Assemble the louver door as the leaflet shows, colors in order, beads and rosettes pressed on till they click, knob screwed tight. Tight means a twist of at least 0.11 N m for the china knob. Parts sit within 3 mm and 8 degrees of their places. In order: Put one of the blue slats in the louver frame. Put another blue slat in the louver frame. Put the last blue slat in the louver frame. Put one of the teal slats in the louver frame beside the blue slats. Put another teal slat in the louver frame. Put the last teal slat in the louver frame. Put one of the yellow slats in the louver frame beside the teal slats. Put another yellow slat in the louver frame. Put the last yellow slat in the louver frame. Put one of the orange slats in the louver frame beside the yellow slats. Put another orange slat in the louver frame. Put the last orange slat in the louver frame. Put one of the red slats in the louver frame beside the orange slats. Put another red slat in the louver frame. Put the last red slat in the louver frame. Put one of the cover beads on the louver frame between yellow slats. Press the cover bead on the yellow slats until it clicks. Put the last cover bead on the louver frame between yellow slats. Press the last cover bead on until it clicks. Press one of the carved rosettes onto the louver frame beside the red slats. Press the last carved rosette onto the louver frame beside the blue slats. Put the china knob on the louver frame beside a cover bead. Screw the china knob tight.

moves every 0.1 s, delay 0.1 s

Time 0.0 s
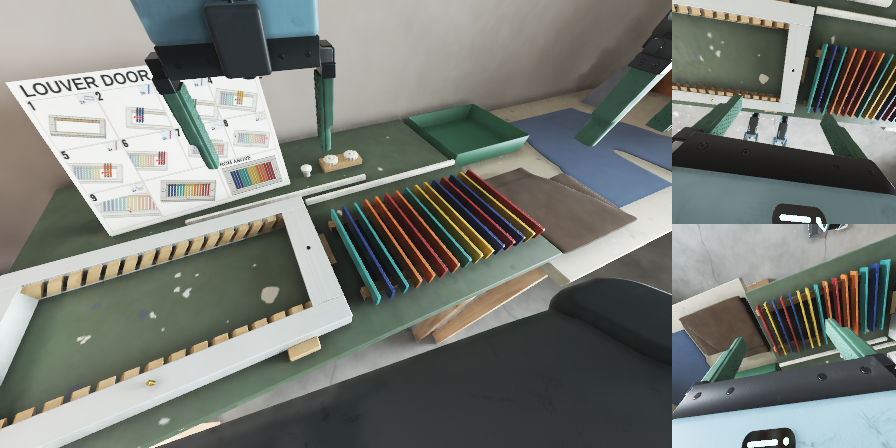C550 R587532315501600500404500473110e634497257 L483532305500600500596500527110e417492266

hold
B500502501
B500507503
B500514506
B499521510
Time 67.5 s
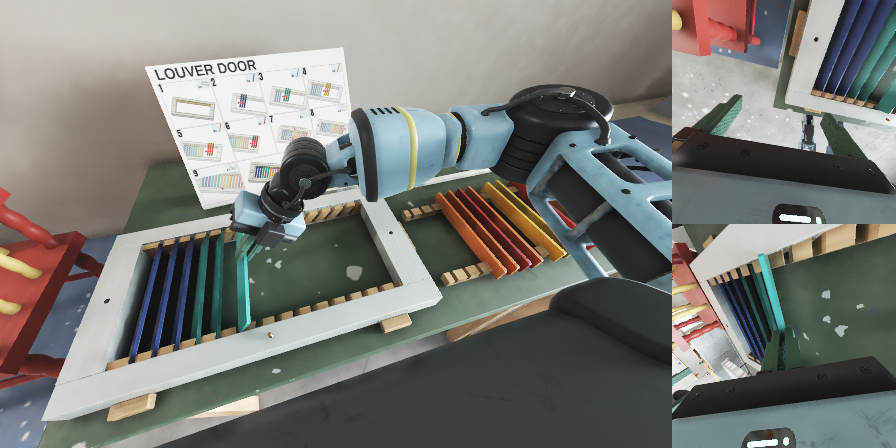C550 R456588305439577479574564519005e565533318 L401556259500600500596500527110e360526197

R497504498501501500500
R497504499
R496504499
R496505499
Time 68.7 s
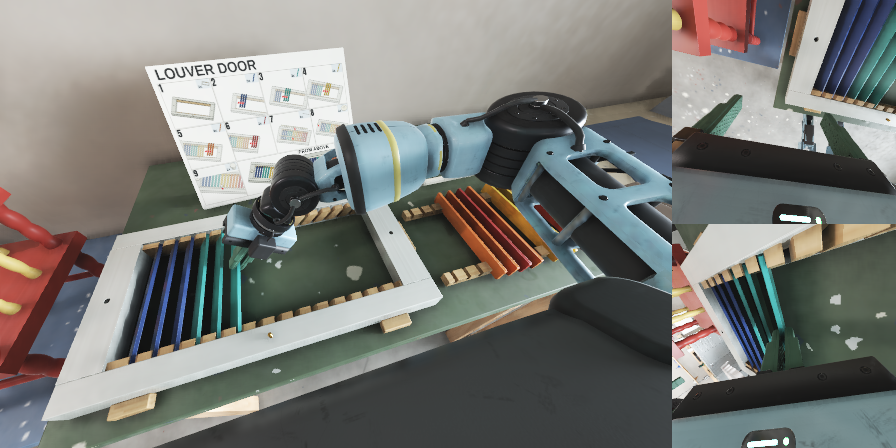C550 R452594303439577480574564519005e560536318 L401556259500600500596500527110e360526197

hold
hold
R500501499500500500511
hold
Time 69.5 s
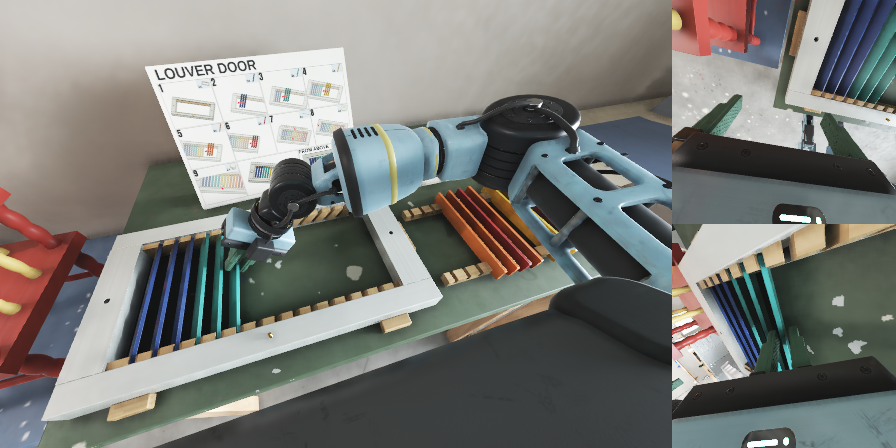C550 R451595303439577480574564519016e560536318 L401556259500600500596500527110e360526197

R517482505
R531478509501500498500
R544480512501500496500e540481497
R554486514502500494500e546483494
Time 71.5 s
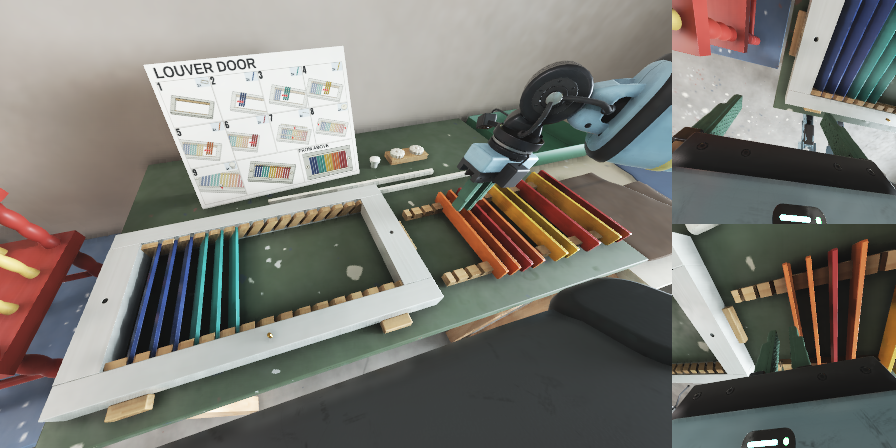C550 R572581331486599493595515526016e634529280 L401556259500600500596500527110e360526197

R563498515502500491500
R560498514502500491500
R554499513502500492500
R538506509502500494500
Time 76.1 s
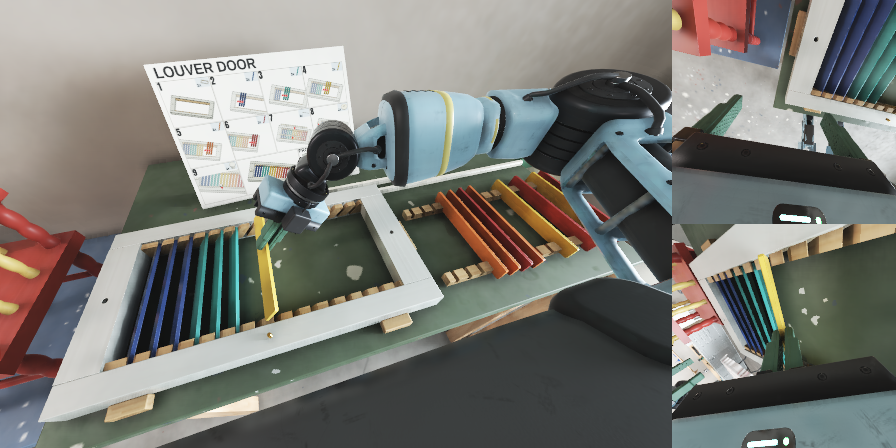C550 R467583307441577475575564519005e575529317 L401556259500600500596500527110e360526197

R498502499
R497503499
R496504499
R496505500
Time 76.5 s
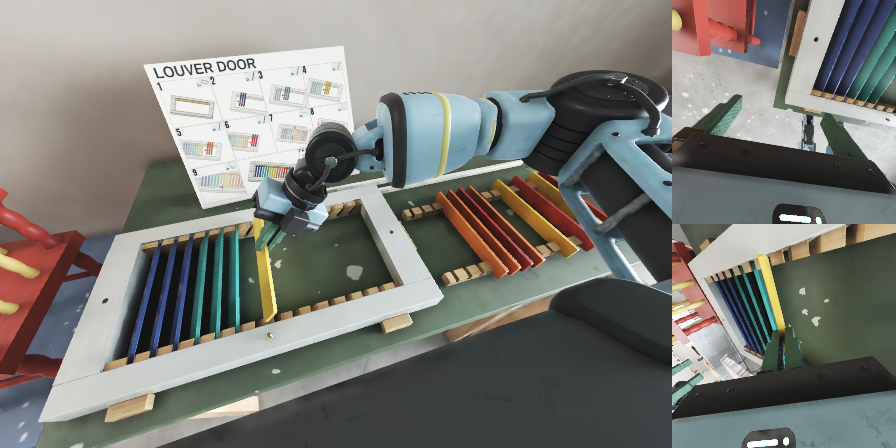C550 R466584307441577475575564520005e574530317 L401556259500600500596500527110e360526197

R496504501500501501500
R497504501
R497504500501501500500
R497504499502501500500
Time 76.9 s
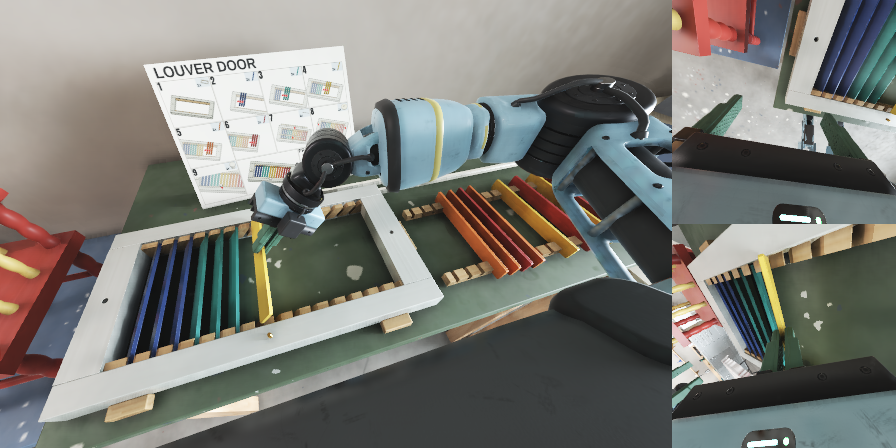C550 R464586307440576476574564519005e573531318 L401556259500600500596500527110e360526197

R497504499502501501500
R497505499502501501500
R497505498
R497504498501501500500
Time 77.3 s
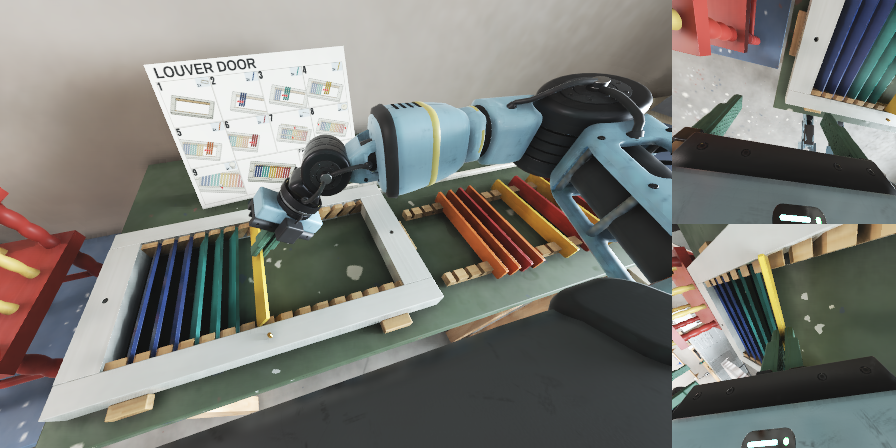C550 R463588306439576479574564519005e571530318 L401556259500600500596500527110e360526198

R497505499
R496504499
R496505499
R496504499
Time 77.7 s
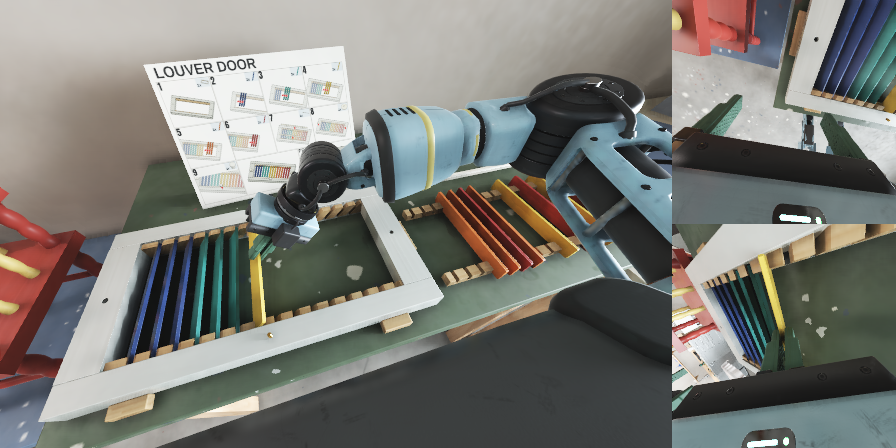C550 R461590306439577480574564519005e569531318 L401556259500600500596500527110e360526197

R497504499
R497504499
R497504500
R496504500
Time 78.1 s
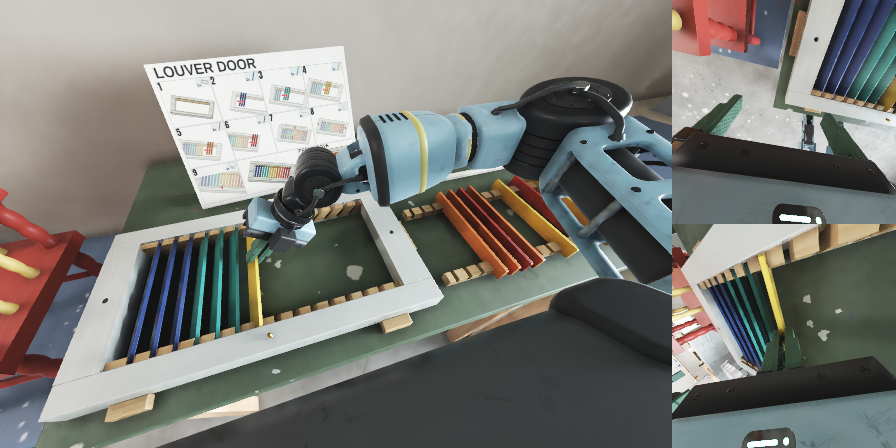C550 R460592305439577480574564519005e568532318 L401556259500600500596500527110e360526197

R496505499
R497504499
R498503499
hold
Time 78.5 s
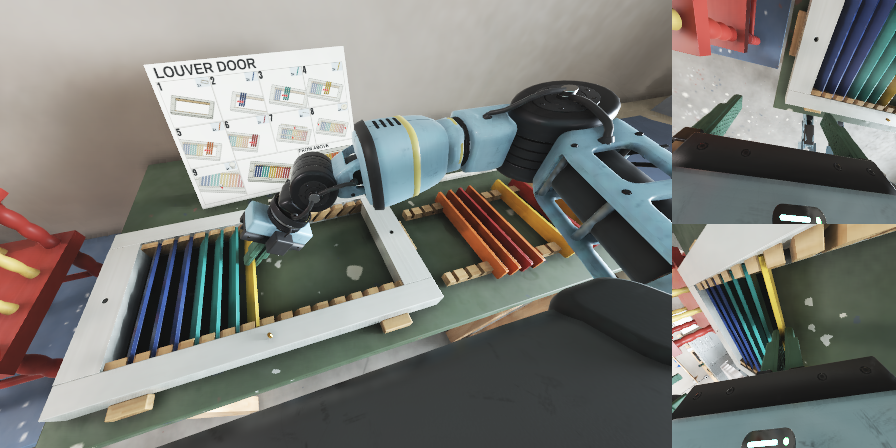C550 R458594305439577480574564519005e566533318 L401556259500600500596500527110e360526197

hold
R500501500500500500511
hold
hold
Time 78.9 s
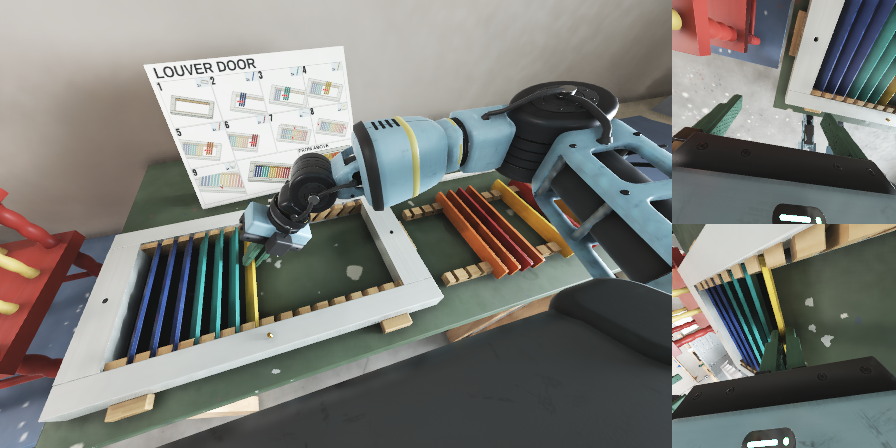C550 R458594305439577480574564519016e566533318 L401556259500600500596500527110e360526197

hold
R501499500
R506492502
R514483504
R528478508501500498500
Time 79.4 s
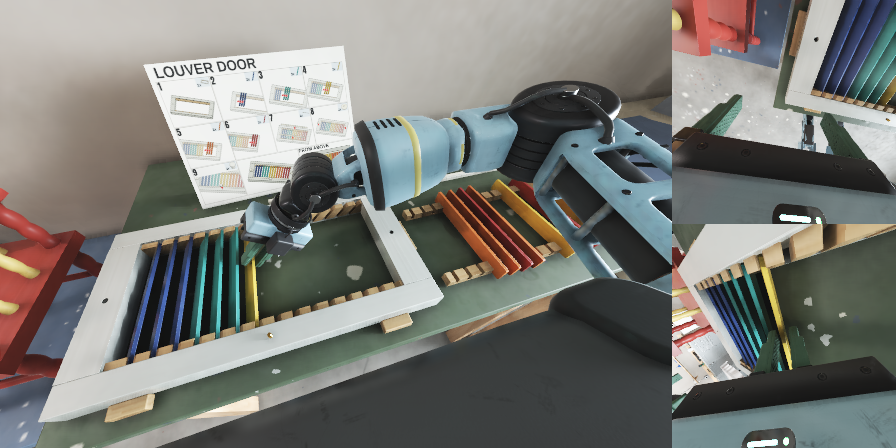C550 R459593305439577480574564519016e568532318 L401556259500600500596500527110e360526197

R541478512501500496500e538483494
R552485513501500494500
R559494514502500493500
R562499515502500492500
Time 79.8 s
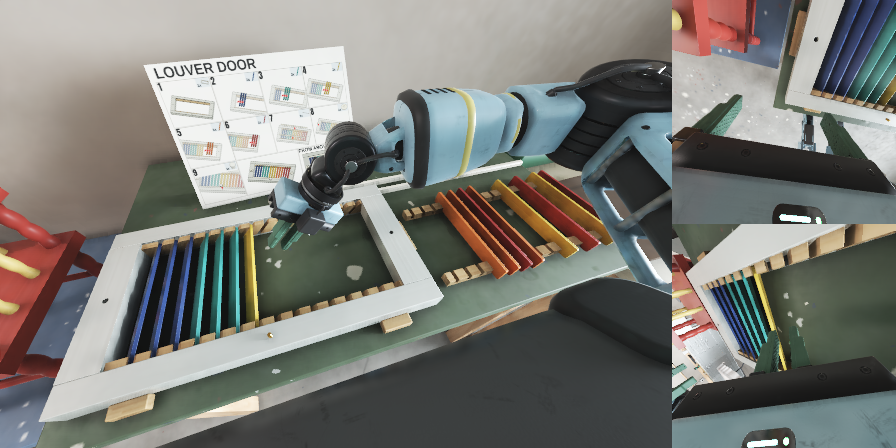C550 R476584310443580482577560520016e583526315 L401556259500600500596500527110e360526197

R562500514502499491500
R562499514502499491500e541496480
R562499514502500491500e539496478
R562499515502500491500e538497476
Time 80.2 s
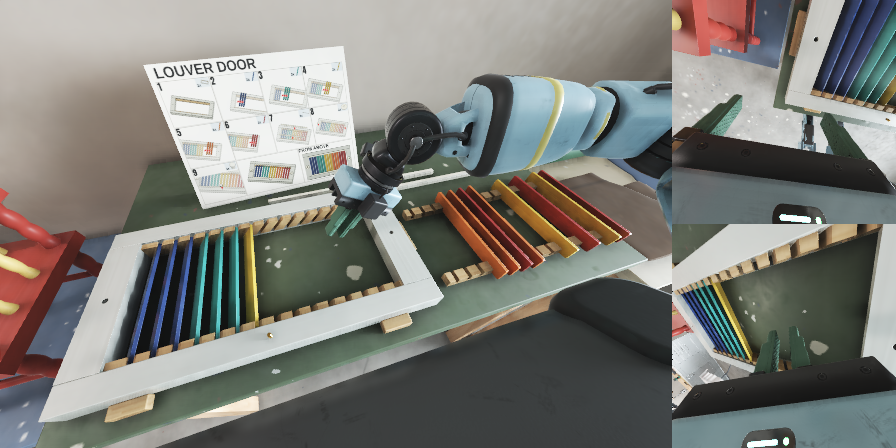C550 R506583317454587485584548523016e608525305 L401556259500600500596500527110e360526197

R563499515502500491500
R563499515502500491500
R563499515502500491500
R563499515502500491500
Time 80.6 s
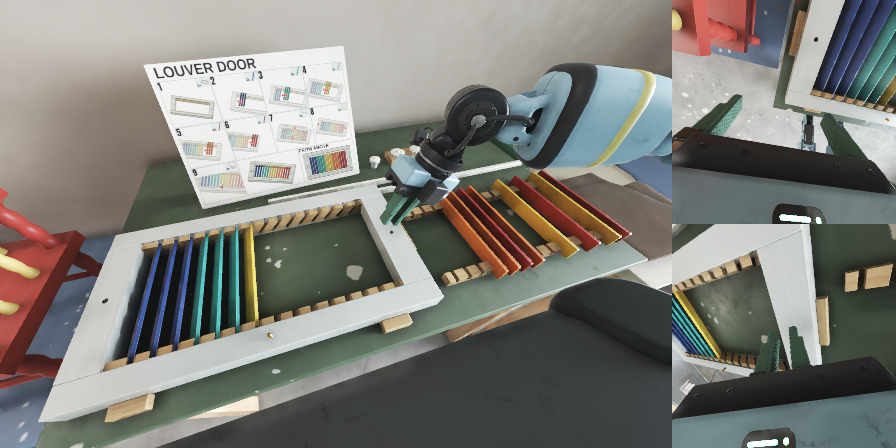C550 R534583323465593488590537524016e623526293 L401556259500600500596500527110e360526197

R562499514503499490500e523502475
R563498515503500490500
R563498515502500491500
R563499515502500491500
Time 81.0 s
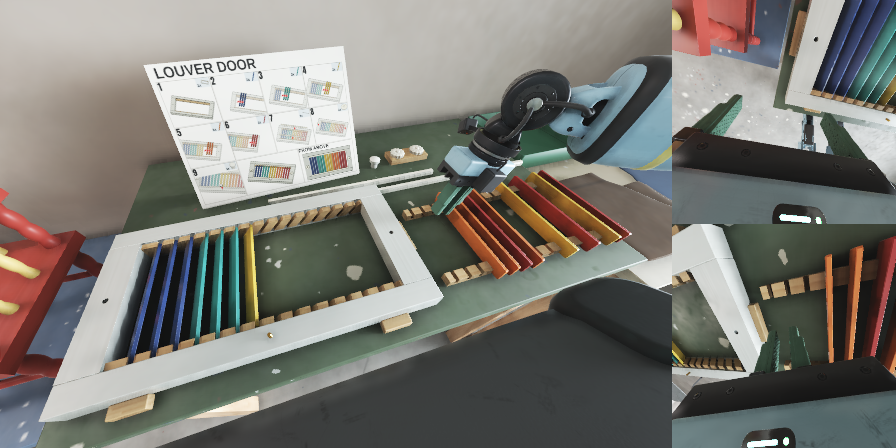C550 R558582328476597491593525525016e630528285 L401556259500600500596500527110e360526197

R563498515502500491500
R563498515502500491500
R563498515503500490500
R560498514503500491500
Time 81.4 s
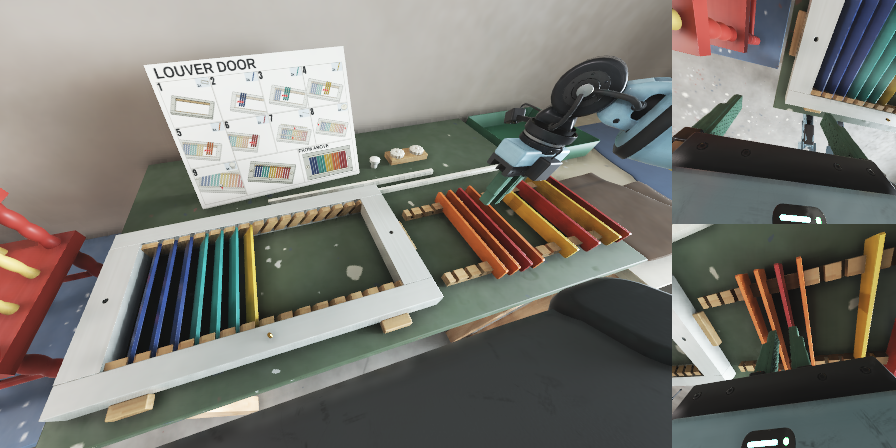C550 R585581334488599494596513526016e637531276 L401556259500600500596500527110e360526197

R555499513502500492500
R540505510501500494500
R523512506501500496500
R510511503
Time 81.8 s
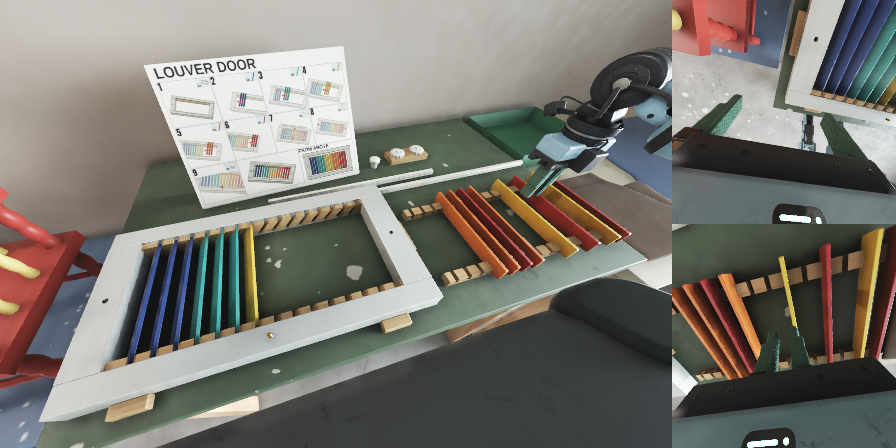C550 R608582340499600497596502527016e639534271 L401556259500600500596500527110e360526197

R503504501
R501500500500500499500
hold
R500501501
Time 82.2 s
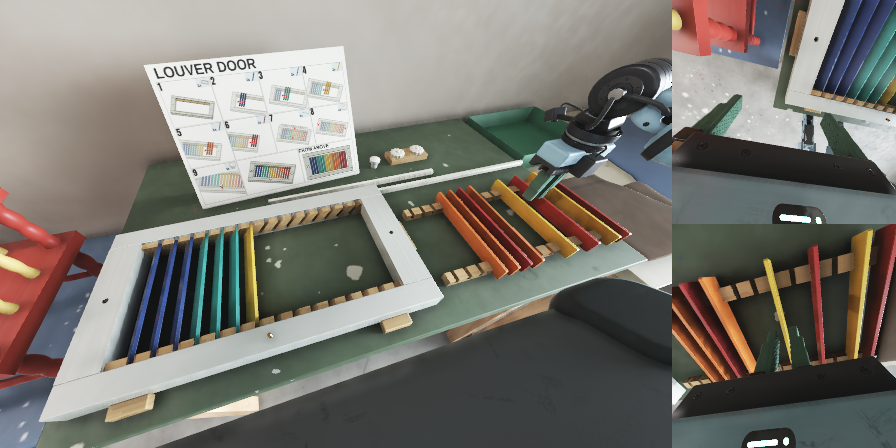C550 R610584340501600498596500527016e639534271 L401556259500600500596500527110e360526197

R500508501
R500517500
R500520499
R500519499500500500484
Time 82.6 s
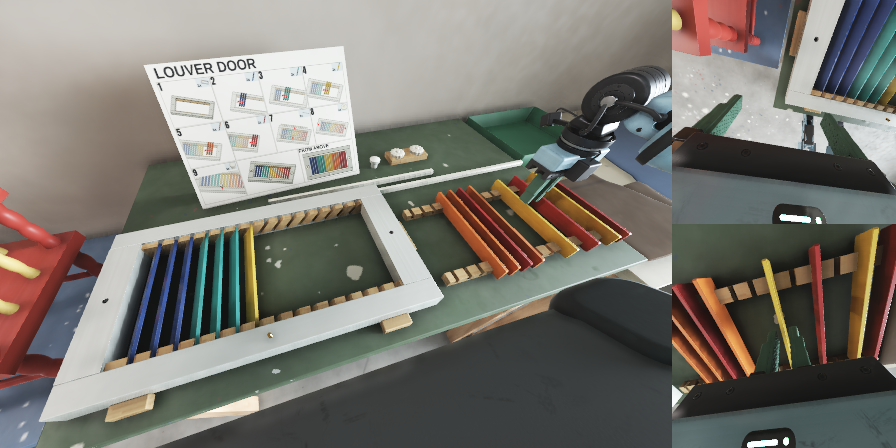C550 R610589340501600497596500527016e639535271 L401556259500600500596500527110e360526197

R500512500
R500505500
hold
R500501500
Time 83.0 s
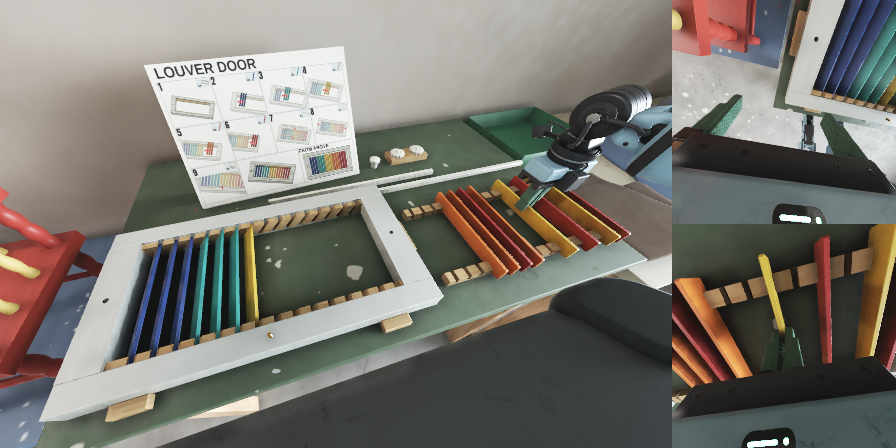C550 R610592340501600497596500527005e639535271 L401556259500600500596500527110e360526198

R500493500
R500482500
R493469498500500501500
R482462495499500503500e497490504 Le501500500
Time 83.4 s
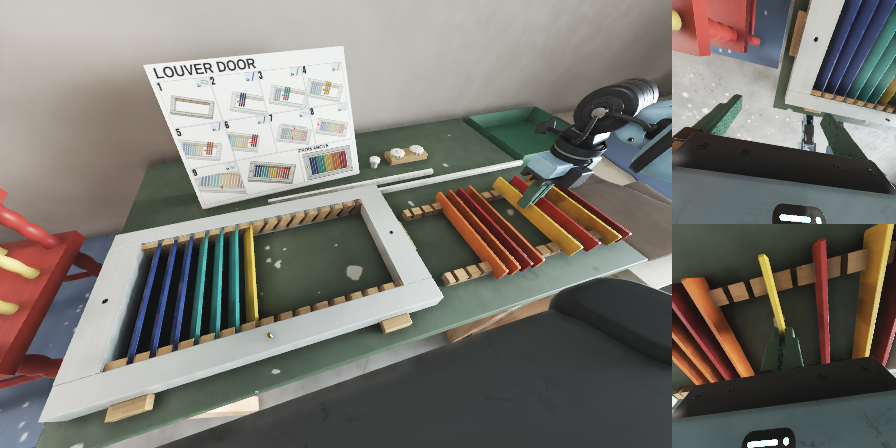C550 R609587340500600498596500527005e639534271 L401556259500600500596500527110e360526197

R463474492498500505500e495489508
R445490488497500508500e492491513
R437501486496500509500
R435502486496499510500
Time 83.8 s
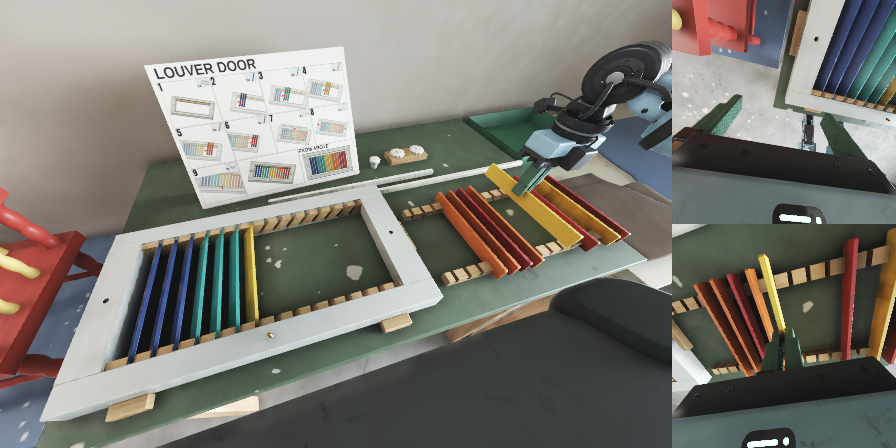C550 R591578336492600495596509527005e637530276 L401556259500600499596500527110e360526198

R434502485496499510500
R434502485496500510500
R434502485497500510500e483492522
R434501485497500510500e479489524
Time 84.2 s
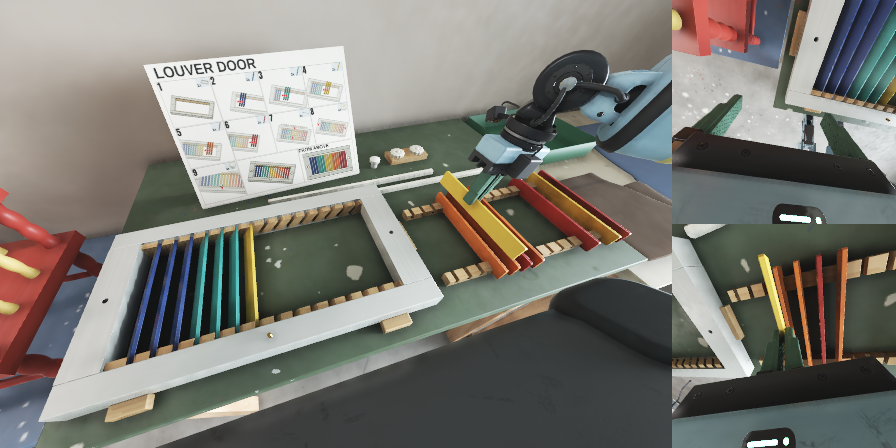C550 R562579329478597489594524526005e630527285 L401556259500600500596500527110e360526198

R434501485496500510500
R434501485496500510500
R434501486497500510500
R434502486497500510500e470498526
